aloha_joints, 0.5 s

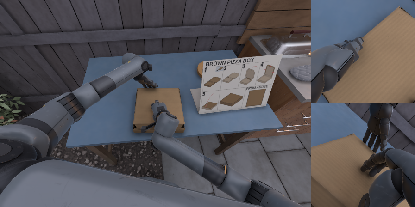R joints 15 18 -65 102 -16 -63 58, 455 80 877, 14 6 -99, 92 35 15, 96, tips 18 -15 121, 28 96 124, 6 98 123, -13 42 62. L joints 40 33 -42 72 66 -79 35, 578 151 874, -61 -28 -74, -78 11 61, 29, tips 58 -103 74, 33 -143 96, 6 -153 101, -22 -144 97. Torso joints 761. Base. Head 12 56. Camera 118 15 1503, 55 11 -83, 20 -98 0
[0.701, 0.580, -0.728, 1.250, 1.150, -1.372, 0.610, 0.30, 0.058, -0.103, 0.074, 0.033, -0.143, 0.096, 0.006, -0.153, 0.101, -0.022, -0.144, 0.097, 0.266, 0.315, -1.134, 1.789, -0.283, -1.104, 1.010, 1.00, 0.018, -0.015, 0.121, 0.028, 0.096, 0.124, 0.006, 0.098, 0.123, -0.013, 0.042, 0.062, 0.761, 0.000, 0.000, 0.000, 0.202, 0.980]

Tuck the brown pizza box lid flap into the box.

[0.708, 0.571, -0.733, 1.230, 1.162, -1.381, 0.590, 0.26, 0.058, -0.103, 0.074, 0.032, -0.135, 0.104, 0.006, -0.152, 0.101, -0.022, -0.144, 0.097, 0.309, 0.281, -1.109, 1.763, -0.132, -1.190, 0.937, 0.83, 0.017, -0.005, 0.124, 0.027, 0.093, 0.125, 0.006, 0.094, 0.125, -0.013, 0.041, 0.063, 0.760, 0.000, 0.000, 0.000, 0.202, 0.980]
